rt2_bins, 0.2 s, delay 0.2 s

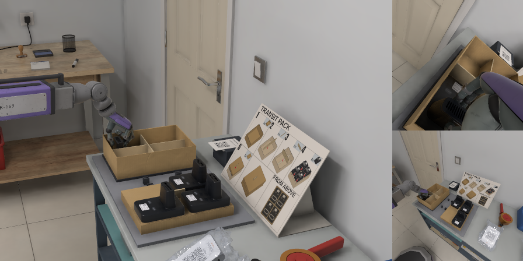R 626 196 87, -16 0 -99, 99 5 -16, 30, tips 14 26 121, 23 71 123, 6 71 123, -8 29 64, -18 31 57. Base. Camera 300 -1662 945, 30 87 -40, 95 -31 2

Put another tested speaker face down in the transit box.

0 129 121 151 129 129 116 160 128 128 128 128 128 128 128 128 128 127 129 130 127 129 133 128 128 128
